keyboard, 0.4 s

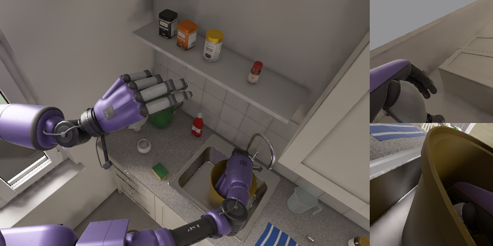R 417 1503 592, 16 99 3, -49 11 -86, 8, tips 25 58 217, 42 93 219, 11 93 218, -17 76 98, -38 73 89. L 18 536 528, 83 9 54, -33 88 36, 66, tips 26 -36 218, 41 -128 220, 11 -128 219, -17 -70 115, -38 -68 104. Camera 2292, 6 78 62, 100 -8 0

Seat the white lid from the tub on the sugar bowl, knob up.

R> a3 s5 k1 e1 j1 x8 thumb 0 -2 1
